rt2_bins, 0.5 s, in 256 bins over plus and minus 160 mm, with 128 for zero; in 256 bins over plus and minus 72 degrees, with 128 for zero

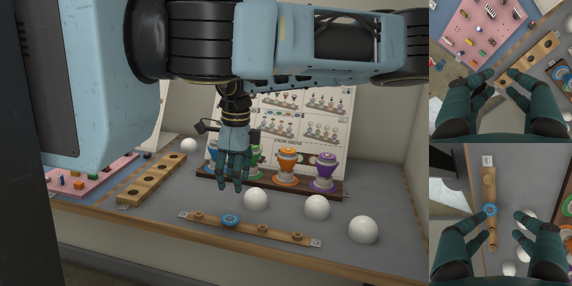R 333 -201 104, 1 0 -100, 100 1 1, 42, tips 18 -29 131, 19 29 131, -19 29 131, -19 -28 131. L 397 148 203, 1 0 -100, 70 -71 0, 19, tips 19 18 131, 19 -18 131, -19 -18 131, -19 18 131. Base. Camera -332 -390 469, 87 31 -38, 34 -94 1

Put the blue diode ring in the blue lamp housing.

0 120 128 109 128 128 128 158 128 128 128 128 128 128 128 128 128 128 128 128 128 128 128 128 128 128 211 128 128 128 128 128 128 128 128 128 128 128 128 128 128 128
